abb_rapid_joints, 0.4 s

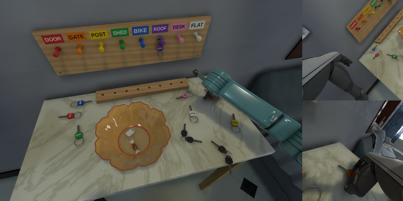R joints 42 42 -37 97 11 -98 108, 563 -391 0, 24 5 -97, 22 -98 0, 10, tips 18 28 107, 18 64 108, 6 44 68. L joints 82 92 -54 121 86 -70 23, 451 400 240, -1 0 -100, -99 15 1, 96, tips 15 12 123, 21 -106 124, 4 -106 125. Torso joints 232. Base. Head -13 49. Camera 176 -17 503, 64 -14 -75, -22 -98 0
T_ROB_R: MoveAbsJ [42.5,41.8,-36.6,96.8,11.2,-97.6,108.0], vmax, fine, tool0;
T_ROB_R: g_MoveTo 10.5;
T_ROB_R: Set_thumb [17.5,28.2,106.5];
T_ROB_R: Set_index [17.5,63.9,108.2];
T_ROB_R: Set_middle [6.2,43.5,68.1];
T_ROB_L: MoveAbsJ [82.3,92.1,-53.8,121.5,85.9,-70.5,22.8], vmax, fine, tool0;
T_ROB_L: g_MoveTo 96.0;
T_ROB_L: Set_thumb [15.1,12.0,123.1];
T_ROB_L: Set_index [21.2,-105.7,124.2];
T_ROB_L: Set_middle [4.1,-106.2,125.3];
Set_torso [232.5];
Set_base [0.0,0.0,0.0];
Set_head [-12.6,48.9];

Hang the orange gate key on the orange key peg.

T_ROB_R: MoveAbsJ [44.4,43.6,-42.2,102.8,5.6,-99.0,103.1], vmax, fine, tool0;
T_ROB_R: g_MoveTo 9.0;
T_ROB_R: Set_thumb [17.5,28.2,105.7];
T_ROB_R: Set_index [17.8,60.1,106.9];
T_ROB_R: Set_middle [6.2,43.6,67.9];
